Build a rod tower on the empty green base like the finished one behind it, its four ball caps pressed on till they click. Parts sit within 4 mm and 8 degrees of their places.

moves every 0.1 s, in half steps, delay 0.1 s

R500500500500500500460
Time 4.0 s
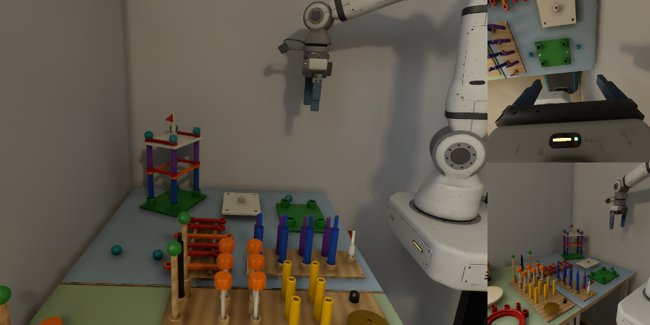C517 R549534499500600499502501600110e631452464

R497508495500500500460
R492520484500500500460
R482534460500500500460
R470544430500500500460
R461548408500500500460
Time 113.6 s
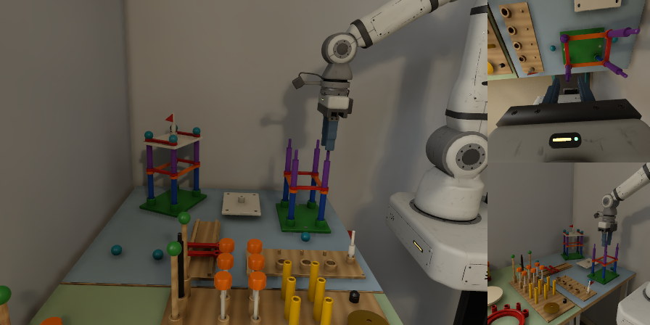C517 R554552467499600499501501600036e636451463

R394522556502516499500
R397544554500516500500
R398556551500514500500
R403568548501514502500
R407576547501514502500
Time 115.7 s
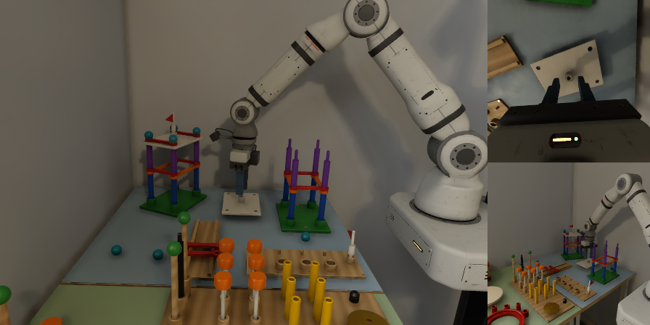C517 R503596492500600500525500597036e570476477

R501534502
R502526499
R500516500
R500508500
hold
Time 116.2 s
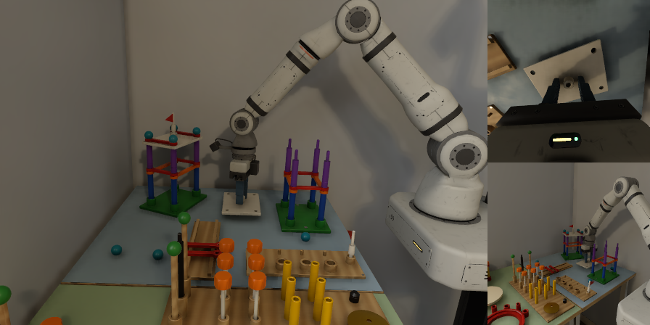C517 R503603493500600499525501597036e567479478

hold
R500498500500500500464
hold
hold
hold
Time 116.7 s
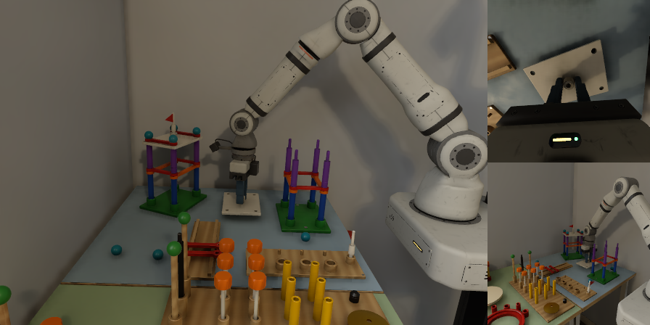C517 R503603493500600499525501597020e567479478

hold
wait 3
R502486499
R500468500
R500440500
R500416500
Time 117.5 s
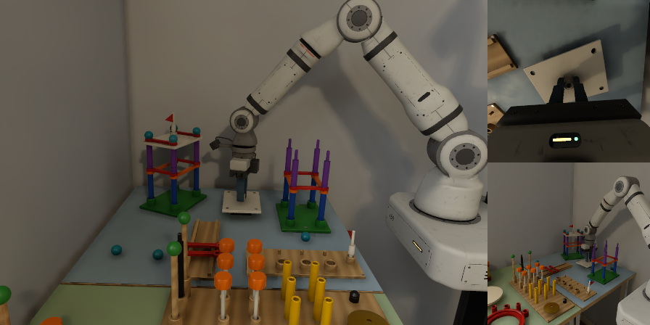C517 R503600493500600499525501597018e568478478

R504392498
R510376497
R520370495
R531374491
R548382485502500499500
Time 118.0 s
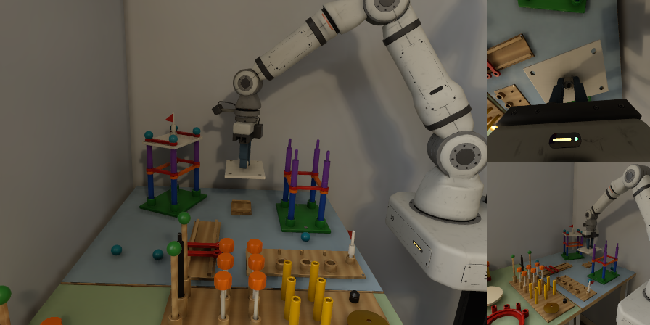C517 R505573492500600499525501597018e582467475

R564392481
R588410474
R604434470
R614466468
R612492469
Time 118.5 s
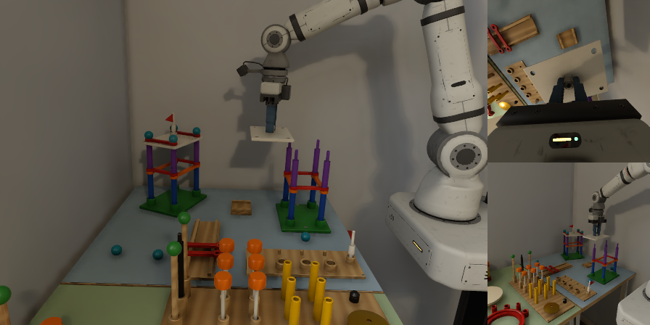C517 R524548486500600500525500597018e608455468

R592512474
R568522479
R540522487
R520516495
R506508499
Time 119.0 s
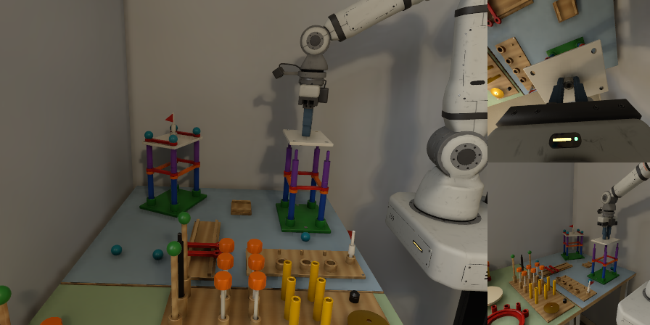C517 R545550480500600500525500597018e627452464

hold
hold
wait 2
R500502500
R502506499
R502510499
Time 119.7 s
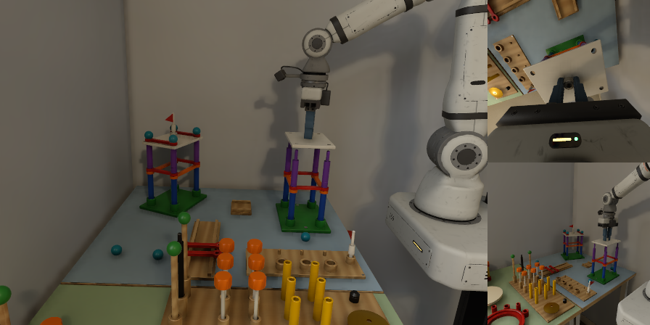C517 R546551480500600500525500597018e627452464

R502512499
R500512500
R500510500
R500510500
R500512500
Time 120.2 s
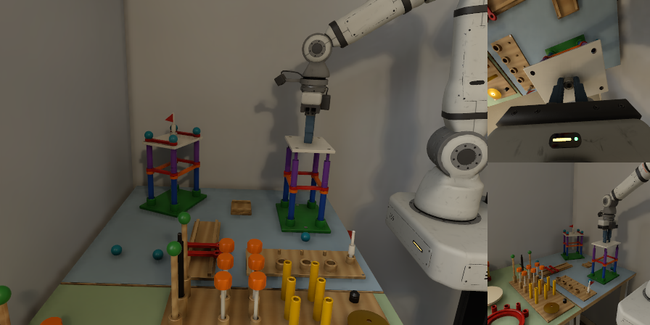C517 R546554480500600500525500597018e626452464

R500512500
R500510500
R501510502
R500510500
R500512500
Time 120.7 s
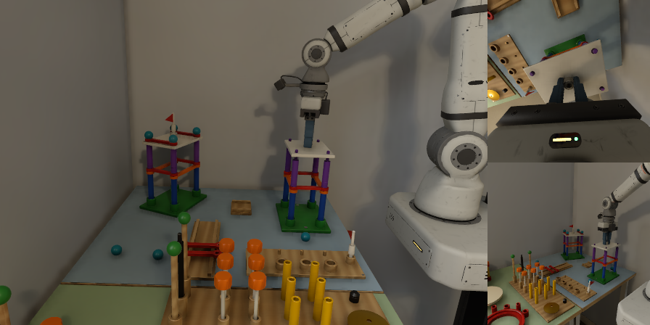C517 R546557480500600500525500597018e624452465

R500512500
R500510500
R500506500
hold
hold
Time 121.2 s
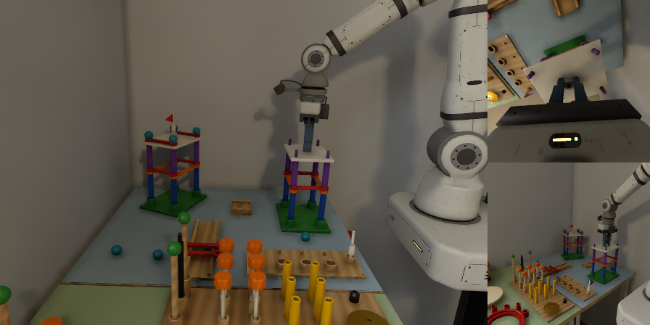C517 R546560480500600499525500597018e623452465

R500502500500500500518
hold
hold
hold
hold
hold
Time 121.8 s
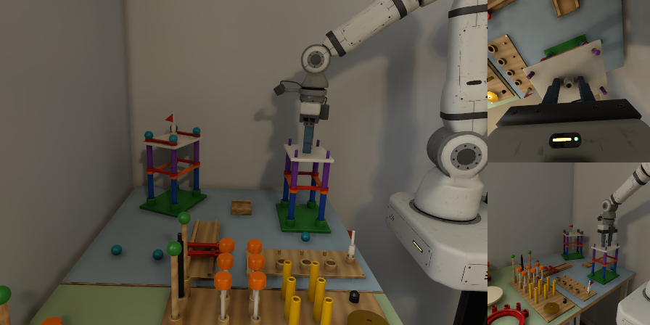C517 R546560480500600499525501597036e622452465

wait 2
R502480499
R496462497500498500487
R474452479
R444460459500496500500
R418488438500492500500
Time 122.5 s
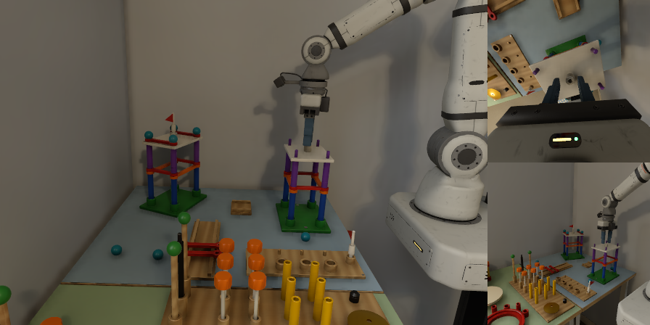C517 R544554479500600499525501597030e624452464

R405518427500488500500
R402542424500488500500
R402552426498488501500
R406560429498488501500
R407564430499488503500
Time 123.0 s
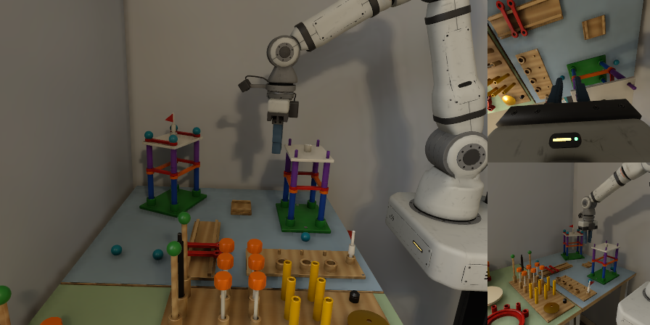C517 R521558461501600500516500599023e603457462

R409568429499490503500
R410570433498490501500
R413576434500490500500
R414580436501488502500
R421584441499490503500
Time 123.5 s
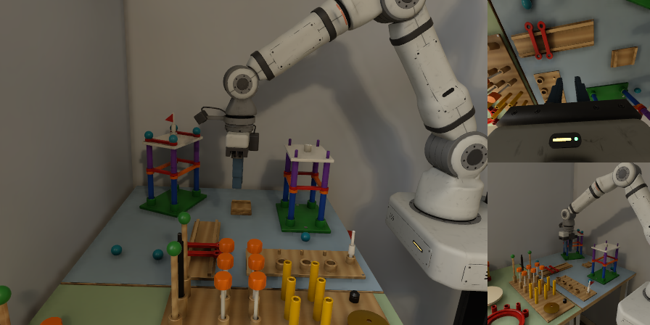C517 R498575444501600500506500600023e576470455

R430584450498492501500
R447576462498494501500
R464562473
R482542487
R493526495
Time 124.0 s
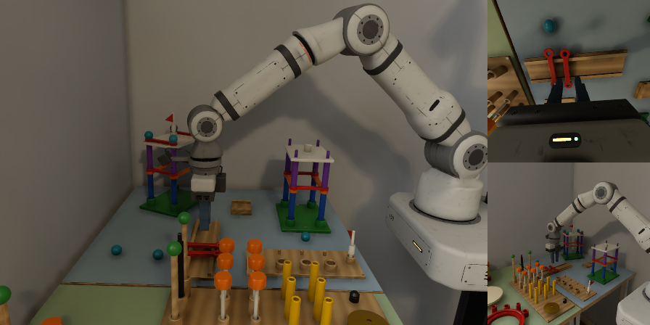C517 R482594432501600500500500600023e559487447

hold
hold
R501500502
hold
hold
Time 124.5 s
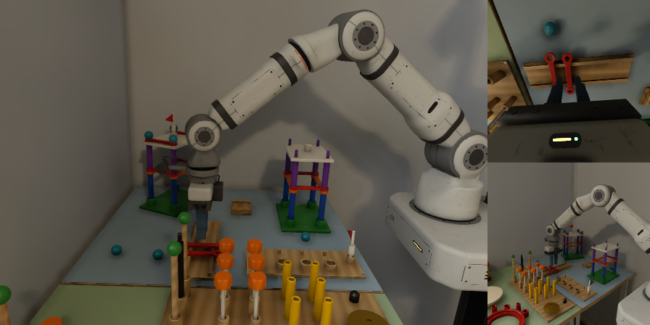C517 R481598431500600499500501600023e557489447

hold
R500510500
R502522499
R502530499
R500530500
R500524500
